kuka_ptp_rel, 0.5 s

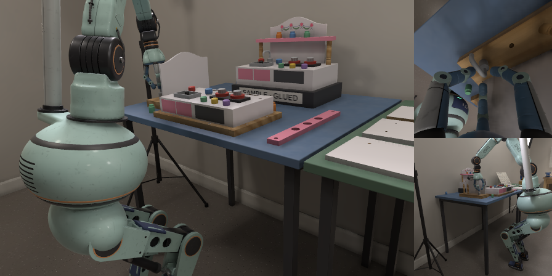R joints -40 18 109 -17 50 112, 334 255 847, 0 -14 -99, 49 -87 12, 32, tips 0 -24 146, 21 12 147, -21 12 147. Torso joints 156. Base. Camera -453 -860 1060, 65 69 -32, 71 -70 -7

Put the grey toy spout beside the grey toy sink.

PTP_REL {A1 0.90, A2 3.86, A3 0.24, A4 -1.06, A5 -3.95, A6 0.77}
GRIP(32.0)
